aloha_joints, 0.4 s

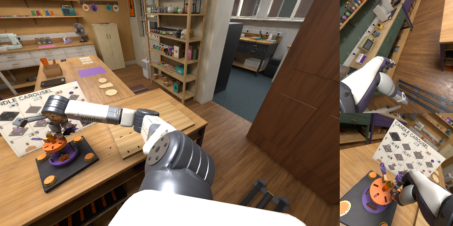R joints 44 53 -30 90 38 -77 51, 643 -431 167, 10 9 -99, 86 -51 4, 0, tips 15 35 124, 16 55 125, 7 45 63, -10 42 56, -22 41 51. L joints 58 55 -31 112 58 -96 35, 554 313 301, 0 0 -100, -100 0 0, 96, tips 15 12 123, 21 -106 124, 4 -106 125, -13 -107 122, -28 -104 102. Torso joints 765. Base. Head -81 37. Camera 64 -86 630, 13 -78 -61, -99 -16 0
[1.014, 0.967, -0.543, 1.948, 1.015, -1.684, 0.619, 1.00, 0.015, 0.012, 0.123, 0.021, -0.106, 0.124, 0.004, -0.106, 0.125, -0.013, -0.107, 0.122, -0.028, -0.104, 0.102, 0.762, 0.924, -0.523, 1.577, 0.656, -1.342, 0.886, 0.00, 0.015, 0.035, 0.124, 0.016, 0.055, 0.125, 0.007, 0.045, 0.063, -0.010, 0.042, 0.056, -0.022, 0.041, 0.051, 0.765, 0.000, 0.000, 0.000, -1.408, 0.651]

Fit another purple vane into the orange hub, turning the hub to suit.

[1.015, 0.967, -0.543, 1.948, 1.014, -1.684, 0.619, 1.00, 0.015, 0.012, 0.123, 0.021, -0.106, 0.124, 0.004, -0.106, 0.125, -0.013, -0.107, 0.122, -0.028, -0.104, 0.102, 0.783, 0.945, -0.506, 1.454, 0.920, -1.180, 0.449, 0.00, 0.016, 0.046, 0.120, 0.018, 0.044, 0.121, 0.007, 0.045, 0.063, -0.010, 0.043, 0.055, -0.021, 0.041, 0.051, 0.765, 0.000, 0.000, 0.000, -1.406, 0.652]
